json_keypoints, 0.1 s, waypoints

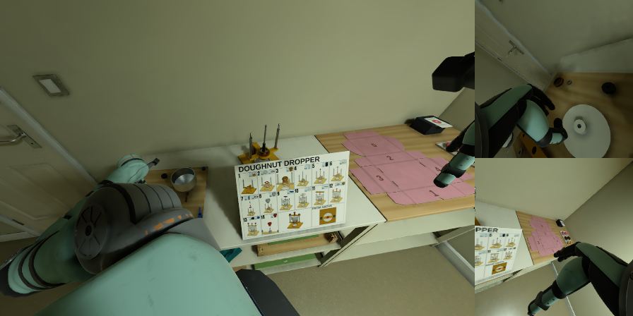R 405 10 482, 0 0 -100, 100 0 0, 81, tips 13 -10 103, 18 89 104, 3 90 105. L -18 679 110, 7 6 -100, 48 -88 -1, 11, tips 14 -23 90, 14 -56 92, 5 -36 62. Base. Head 52 41. Camera 69 68 655, 42 59 -69, 79 -61 -4
{"right": {"points": [404.3, 10.2, 602.3, 354.4, 10.3, 482.2, 455.0, 10.1, 482.5], "thumb": [12.6, -10.3, 103.3], "index": [17.8, 89.0, 104.3], "middle": [3.4, 89.6, 105.3]}, "left": {"points": [-26.5, 671.8, 229.2, -10.4, 665.1, 109.5, -25.1, 692.1, 110.0], "thumb": [13.9, -22.7, 90.0], "index": [14.3, -55.7, 92.0], "middle": [5.0, -36.4, 62.2]}, "base": [0.0, 0.0, 0.000], "head": [0.910, 0.723]}

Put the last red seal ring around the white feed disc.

{"right": {"points": [405.6, 10.5, 602.1, 355.1, 10.3, 482.2, 455.7, 10.4, 482.0]}, "left": {"points": [-104.0, 687.7, 181.0, -95.0, 681.4, 60.5, -114.0, 705.5, 61.7], "thumb": [14.0, -23.0, 90.0], "index": [13.9, -55.7, 92.0], "middle": [4.9, -36.3, 61.7]}, "base": [-0.1, 0.0, 0.000], "head": [0.901, 0.719]}
